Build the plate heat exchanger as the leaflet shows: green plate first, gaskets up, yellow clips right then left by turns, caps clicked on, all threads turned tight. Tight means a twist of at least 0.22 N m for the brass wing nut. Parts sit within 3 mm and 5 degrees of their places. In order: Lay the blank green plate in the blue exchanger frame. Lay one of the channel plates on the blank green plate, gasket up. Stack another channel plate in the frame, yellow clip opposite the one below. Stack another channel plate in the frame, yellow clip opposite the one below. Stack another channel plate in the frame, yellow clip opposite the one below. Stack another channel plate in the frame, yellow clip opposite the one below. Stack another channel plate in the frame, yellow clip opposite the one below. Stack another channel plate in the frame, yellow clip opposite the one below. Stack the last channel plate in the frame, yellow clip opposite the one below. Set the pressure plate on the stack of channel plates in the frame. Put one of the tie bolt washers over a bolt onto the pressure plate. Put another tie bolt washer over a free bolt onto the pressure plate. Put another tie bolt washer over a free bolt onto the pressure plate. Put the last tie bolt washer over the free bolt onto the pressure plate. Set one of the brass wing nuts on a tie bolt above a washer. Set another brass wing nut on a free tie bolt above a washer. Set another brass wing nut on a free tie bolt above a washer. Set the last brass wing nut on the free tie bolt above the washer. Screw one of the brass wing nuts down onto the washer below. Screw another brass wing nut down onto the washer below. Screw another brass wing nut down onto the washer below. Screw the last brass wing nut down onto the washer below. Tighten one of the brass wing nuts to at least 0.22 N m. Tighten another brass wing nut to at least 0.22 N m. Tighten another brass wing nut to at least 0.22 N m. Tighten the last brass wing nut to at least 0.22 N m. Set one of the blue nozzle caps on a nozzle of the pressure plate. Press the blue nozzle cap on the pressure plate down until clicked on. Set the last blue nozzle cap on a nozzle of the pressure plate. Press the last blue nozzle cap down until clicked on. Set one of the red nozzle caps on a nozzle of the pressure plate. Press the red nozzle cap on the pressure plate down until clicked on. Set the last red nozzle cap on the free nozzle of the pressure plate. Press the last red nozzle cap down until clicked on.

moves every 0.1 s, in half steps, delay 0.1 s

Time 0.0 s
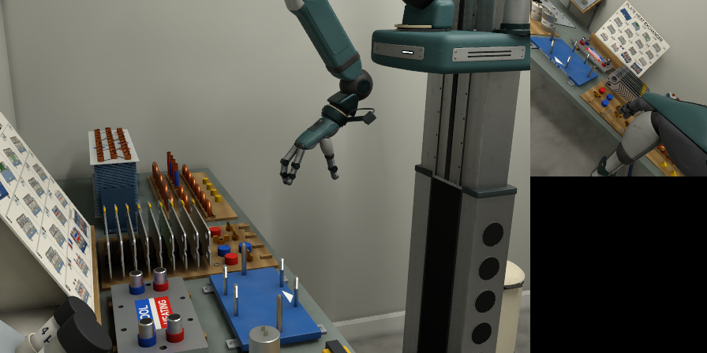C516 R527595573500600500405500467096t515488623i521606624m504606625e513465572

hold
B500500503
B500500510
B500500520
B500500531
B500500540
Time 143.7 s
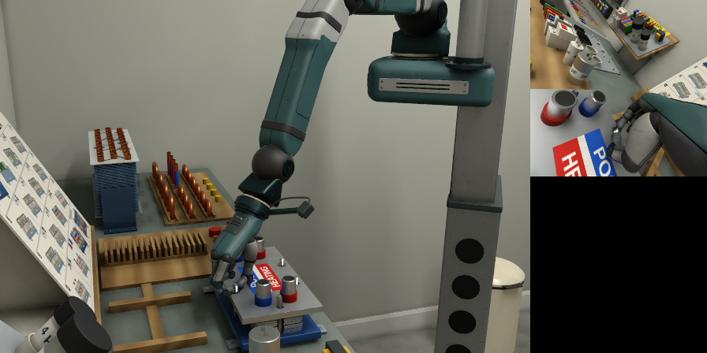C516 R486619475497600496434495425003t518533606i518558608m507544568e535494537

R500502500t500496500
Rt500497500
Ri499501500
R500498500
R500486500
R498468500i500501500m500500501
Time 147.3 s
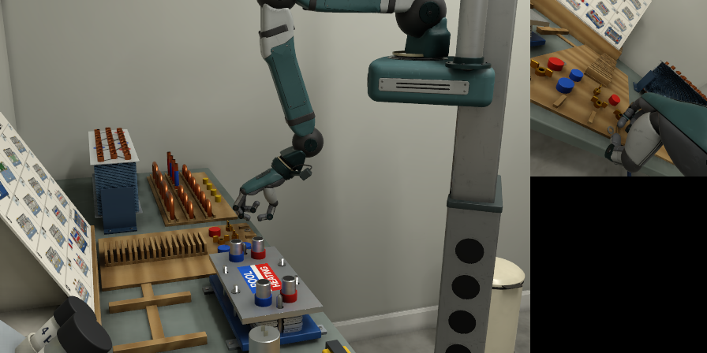C516 R493628584491599493401490495007t518532606i518563608m507544574e506492590

R496532499500500502500
R498526498
R500520498
R507510493500498500500
R512508488500496500500
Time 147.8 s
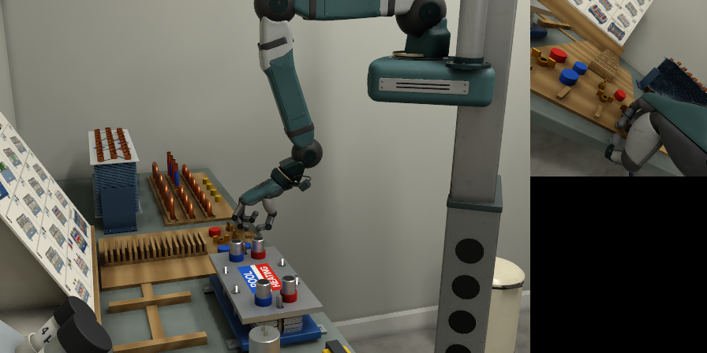C516 R492634583489599493401489495006t518532606i518562607m507544574e506499590

R513508485500494498500
R513506485t500499500i499502502
R510498488500496498500i499502503
R503488495i499503503
R492472500503498495500i499502503
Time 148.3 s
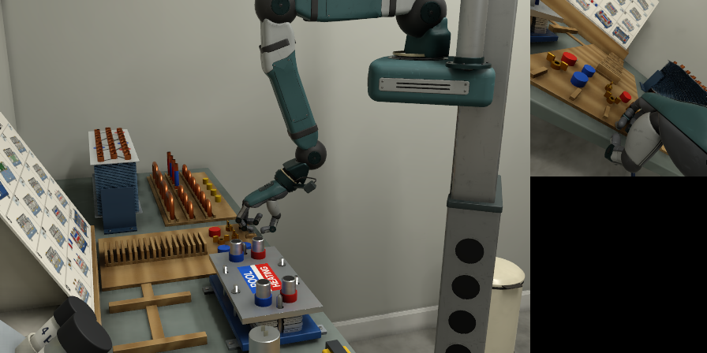C516 R495634580490599492401489492007t518531606i518562607m507544574e506500587

R484462501505498493500i500501500
R482466500505498493500i500499499
R486478501503498493500
hold
R496496503
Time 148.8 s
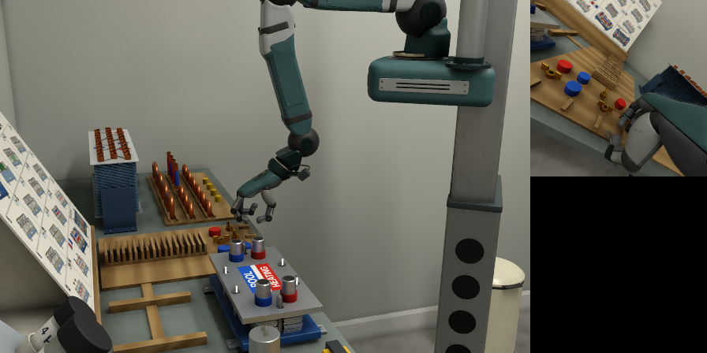C516 R492627580495600495401494490008t518531606i518563608m507544574e507490587

hold
hold
R500510498
R500520498
R499528496
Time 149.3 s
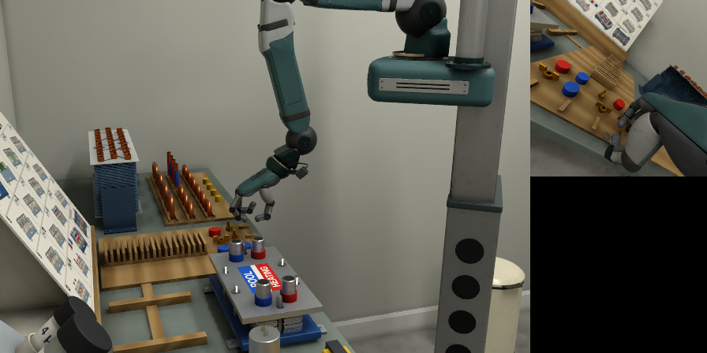C516 R491627581495600495401495490008t518531606i518563608m507544574e507489588

R499530496500498500500
R497526496
R500520500t500505501i501495500
R500510500
R502506500t500503500i501495500
